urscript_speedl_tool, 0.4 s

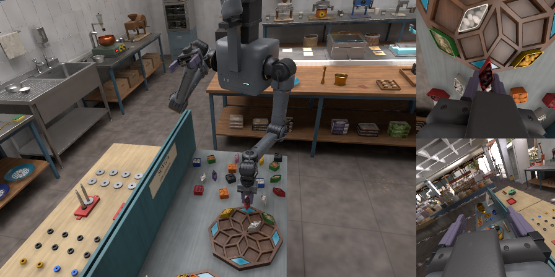R -141 367 1116, -35 8 -93, -90 26 35, 94. L 116 1050 992, 0 100 1, -97 0 24, 30. Base. Camera 1143, -5 55 83, 100 8 0

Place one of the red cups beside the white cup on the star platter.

speedl(in_tool([0.000, 0.000, 0.000, 0.00, 0.00, 0.00]), a=5) # right
rq_move(0) # right
speedl(in_tool([0.176, -0.007, 0.005, 0.00, 0.00, 0.00]), a=5) # left
rq_move(186) # left
set_base([0.000, 0.000, 0.000])
